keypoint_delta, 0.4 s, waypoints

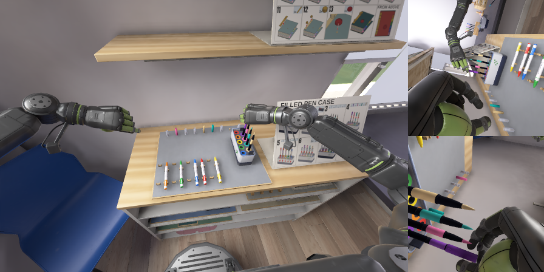R 185 392 500, -7 51 85, -100 1 -9, 8, tips 24 24 125, 22 56 122, 4 39 109, -9 34 64, -20 35 59. L -256 360 382, 36 78 52, -93 26 26, 0, tips 21 -37 125, 21 -66 126, 5 -37 69, -9 -34 64, -20 -36 59. Base. Camera 586, 0 72 70, 100 0 0

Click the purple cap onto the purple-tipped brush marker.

R500501500508501500492501499t497496501i501506501m500501501r500500499l501499501 L500500500496501501504499499t500500500i500500500m500500500r500501500l501500501 B500500500
